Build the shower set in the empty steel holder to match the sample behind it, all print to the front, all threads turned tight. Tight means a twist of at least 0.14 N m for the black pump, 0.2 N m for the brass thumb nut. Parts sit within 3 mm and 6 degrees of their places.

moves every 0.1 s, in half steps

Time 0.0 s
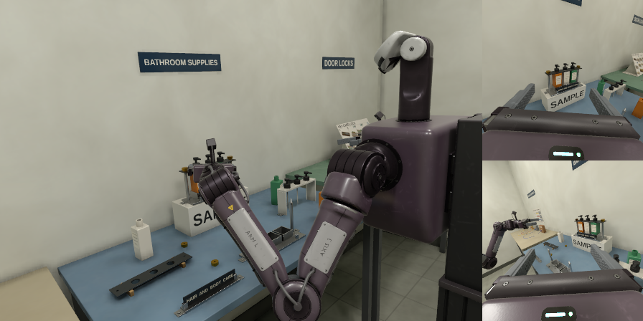C512 R597552552401507493493512599110e702592507 L472553494484507598598508516110e520601391

R501498499 L501498499
R501496499 L501496499
R501490499e500490500 L501490499e500490500
R501478499e500478500 L503478497e501478501
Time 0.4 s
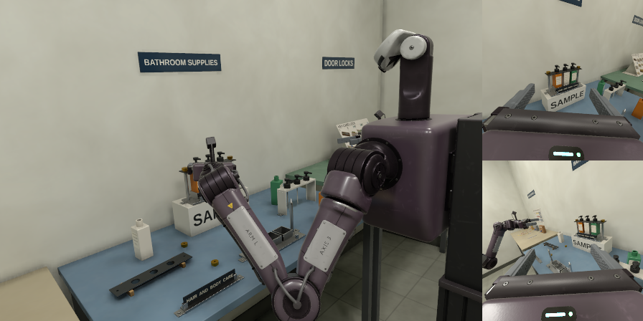C512 R597550552401507493493512599110e702591507 L472551494484507598599507516110e520600391

R503468497e500468500 L503468497e501468501
R503462497e501460501 L501460499e500462500
R501454499e501456504 L501452499e494456500
R501448499e500456508 L501448499e492454500
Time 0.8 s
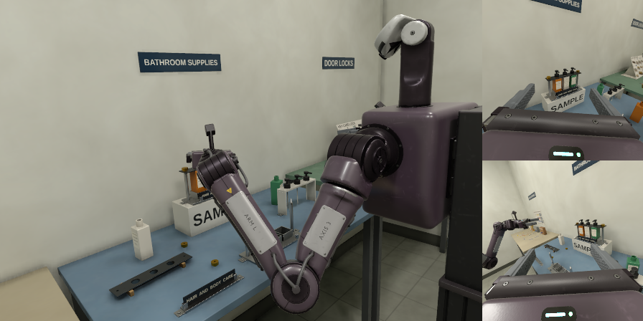C512 R597541552401507493493512599110e702583508 L472542494484507598598507516110e519592391

R501450499e498458507 L500450497e494456500
R500456497e500458503 L500456497e499458501
R500458497e501458501 L503458497e500460500
R503462497e501460499 L503460497e501462499
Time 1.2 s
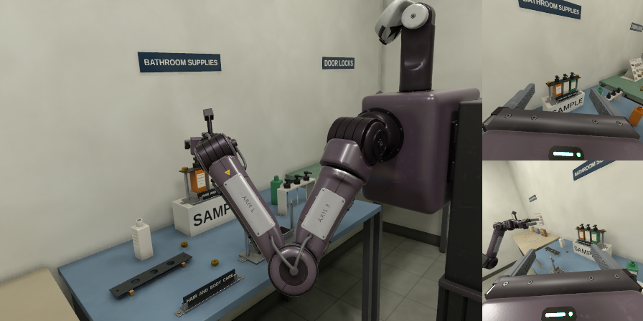C512 R597531552401507493493512599110e702574508 L472532494484507598599507516110e519583391

R503460497e500460500 L501460499e500460500
R501456499e500458503 L501458499e499458501
R501458499e501458501 L501458499e500460500
R501460499e500458500 L501458499e499460501
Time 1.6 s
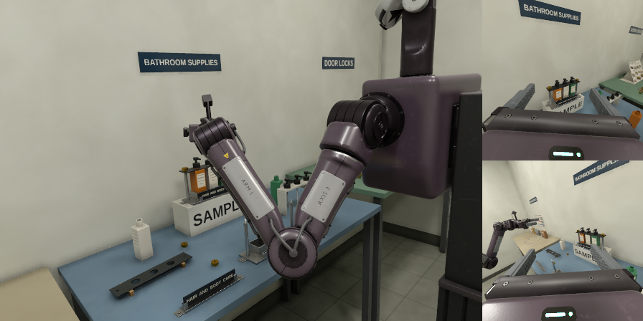C512 R597523552401507493493512599110e702565508 L472523494484507598598507516110e519574391

R503460497e500460500 L501460499e501460501
R503458497e500458500 L503458497e500460500
R501458499e501458501 L503458497e500458500
R501458499e500458503 L501458499e500458500
